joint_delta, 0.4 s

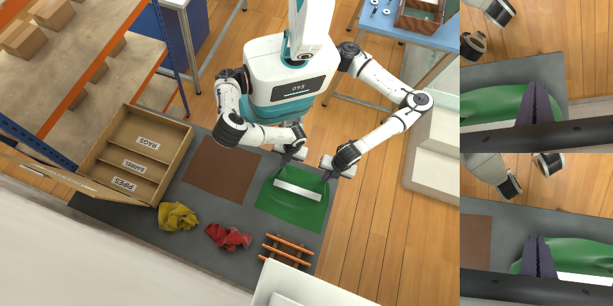R joints 120 15 -125 124 -77 54 -47, 314 -62 857, 0 0 -100, 61 80 0, 2. L joints 93 28 -101 103 -88 80 -144, 429 90 854, -1 0 -100, 61 79 -1, 2. Torso joints 325. Base. Camera 691 -392 1983, -40 9 -91, 26 97 -2

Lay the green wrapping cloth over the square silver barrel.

R516540510487533532441498 L514471518452524521478498
